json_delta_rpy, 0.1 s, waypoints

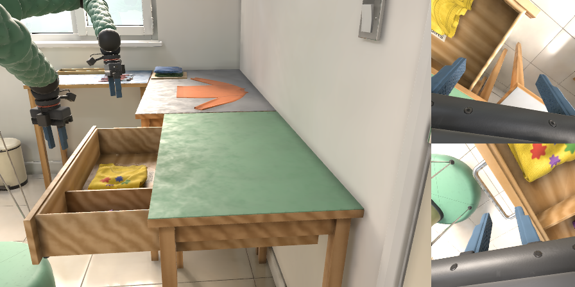R 444 -141 811, 4 4 -100, 94 -33 3, 36. L 564 232 885, 5 -14 -99, -38 91 -14, 108. Base. Camera 856 -1258 1220, 7 93 -35, 100 -7 0

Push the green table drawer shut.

{"right": {"position": {"x": -19.6, "y": 8.3, "z": -26.6}, "rotation": {"roll": -3.5, "pitch": -4.0, "yaw": 12.1}, "grip": 0.30}, "left": {"position": {"x": 0.1, "y": 0.3, "z": 0.2}}, "base": {"forward": 0.7, "left": -0.7, "turn_left": 0.0}}
